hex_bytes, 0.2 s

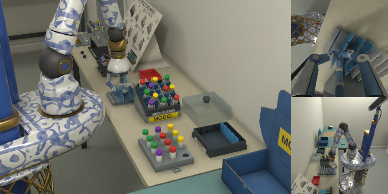R -121 772 1523, -1 100 -1, 94 1 34, 16, tips 0 -16 147, 14 8 146, -13 8 146. Base. Camera 818, -1 47 88, 100 2 0

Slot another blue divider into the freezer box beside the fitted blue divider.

7FF80480F800800800E42800800800800800800800800800800800800
